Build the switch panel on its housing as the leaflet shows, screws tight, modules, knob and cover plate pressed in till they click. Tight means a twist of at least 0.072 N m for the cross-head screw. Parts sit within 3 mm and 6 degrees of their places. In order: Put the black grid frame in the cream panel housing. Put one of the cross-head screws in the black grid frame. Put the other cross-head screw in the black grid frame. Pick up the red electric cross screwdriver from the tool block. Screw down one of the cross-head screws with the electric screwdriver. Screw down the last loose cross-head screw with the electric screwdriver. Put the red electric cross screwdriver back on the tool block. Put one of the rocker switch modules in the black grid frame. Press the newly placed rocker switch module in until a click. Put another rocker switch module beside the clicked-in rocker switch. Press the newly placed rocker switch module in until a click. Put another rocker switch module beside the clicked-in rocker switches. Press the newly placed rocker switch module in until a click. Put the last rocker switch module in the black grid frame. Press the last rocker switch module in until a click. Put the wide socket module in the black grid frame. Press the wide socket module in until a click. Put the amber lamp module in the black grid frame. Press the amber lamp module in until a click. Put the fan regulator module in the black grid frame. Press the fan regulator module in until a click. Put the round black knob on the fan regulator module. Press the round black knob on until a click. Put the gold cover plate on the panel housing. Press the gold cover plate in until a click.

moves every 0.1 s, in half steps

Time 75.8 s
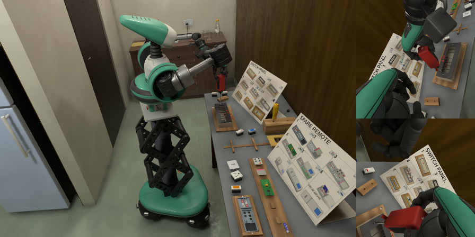C534 R551688630510597478586503551035t516518625i525568625m506569625r490543555l478542551e540615546 L535677665500600500423500564007t517469606i518437608m507457574r490460566l479461560e438636706

hold
hold
hold
R501508498
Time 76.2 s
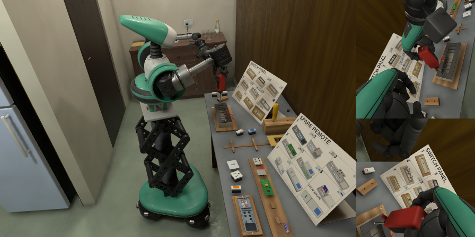C534 R551688630510597478586503551035t516518625i525568625m506569625r490543555l478542551e541615546 L535677665500600500423500564007t517469606i518437608m507457574r490460566l479461560e438636706

hold
hold
hold
R500508500
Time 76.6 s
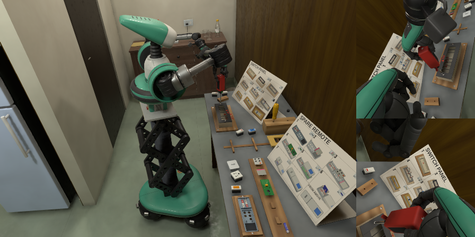C534 R551688629510597478586503551035t516518625i525568625m506569625r490543555l478542551e541615546 L535677665500600500423500564007t517469606i518437608m507457574r490460566l479461560e438636706

hold
hold
R501508498
hold
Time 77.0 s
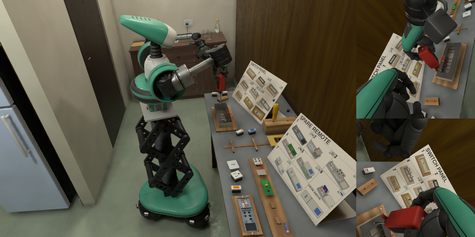C534 R551688630510597478586503551035t516518625i525568625m506569625r490543555l478542551e541615546 L535677665500600500423500564007t517469606i518437608m507457574r490460566l479461560e438636706

Rt507547480i496477491m499478490
hold
R501508498
hold
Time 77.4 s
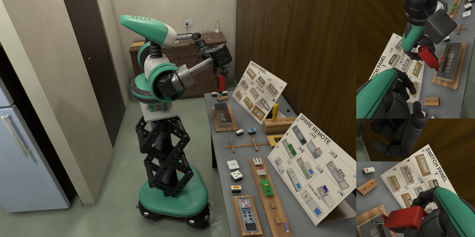C534 R551688629510597478586503551035t516518624i525568625m507569625r490543555l478542551e541615546 L535677665500600500423500564007t517469606i518437608m507457574r490460566l479461560e438636706

hold
hold
hold
R500508500
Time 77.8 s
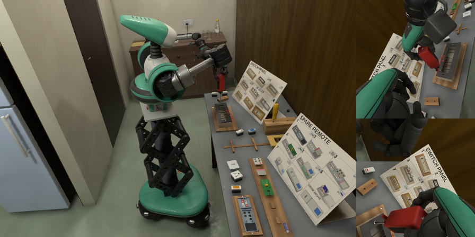C534 R551688629510597478586503551035t516518624i525568625m507569625r490543555l478542551e541615546 L535677665500600500423500564007t517469606i518437608m507457574r490460566l479461560e438636706

hold
hold
R501508498
hold
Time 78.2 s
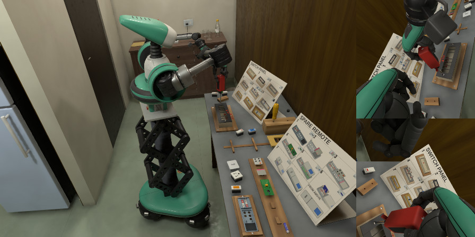C534 R551688629510597478586503551035t516518624i525568625m507569625r490543555l478542551e541615546 L535677665500600500423500564007t517469606i518437608m507457574r490460566l479461560e438636706

hold
hold
hold
R501508498
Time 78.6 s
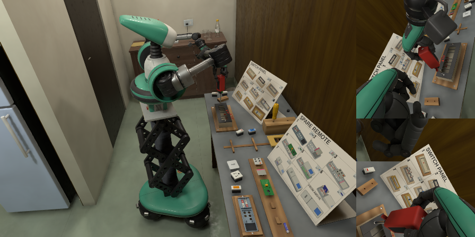C534 R551688629510597478586503551035t516518624i525568625m507569625r490543555l478542551e541615546 L535677665500600500423500564007t517469606i518437608m507457574r490460566l479461560e438636706

hold
hold
hold
R500508500
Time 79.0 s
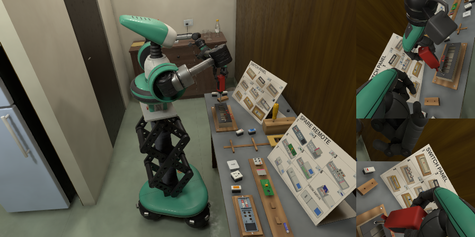C534 R551689629510597478586503551035t515518624i525568625m507569625r490543555l478542551e541616546 L535677665500600500423500564007t517469606i518437608m507457574r490460566l479461560e438636706

R500510500
hold
R501510498t511547480i496477492
hold
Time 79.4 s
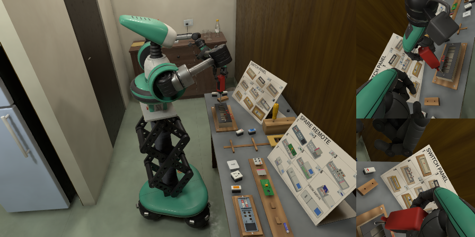C534 R551689630511597478586502552035t511518624i525566624m507569624r490543555l478542551e541616546 L535677665500600500423500564007t517469606i518437608m507457574r490460566l479461560e438636706

hold
Rt516548480i496480493m498478491
hold
Rt520549480
hold
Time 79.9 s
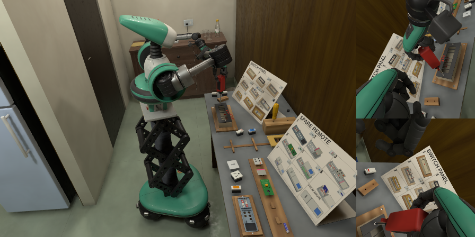C534 R551689630511597479585502553035t508517624i524565624m508569624r490543555l478542551e541616546 L535677666500600500423500564007t517469606i518437608m507457574r490460566l479461560e438636706

Rt521549479
hold
R502508497497504501500
R501506498497500501500t522550478
R499502497497494501500
